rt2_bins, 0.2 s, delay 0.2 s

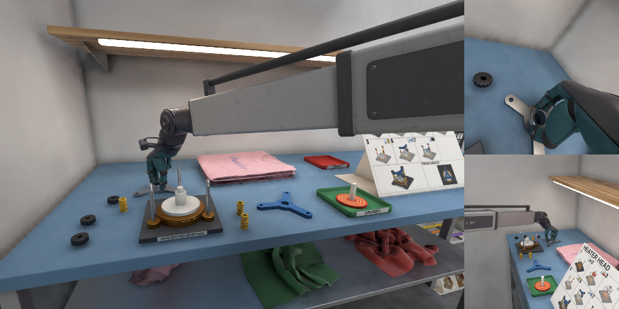R 723 526 23, 0 0 -100, 85 53 0, 32, tips 15 22 122, 24 68 123, 6 70 123, -8 28 65, -17 31 56. Base. Camera 68 422 291, 95 -18 -26, -18 -98 2

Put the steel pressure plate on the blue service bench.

0 127 128 129 128 128 128 163 128 119 130 128 133 129 128 132 129 128 128 129 128 128 128 128 128 128
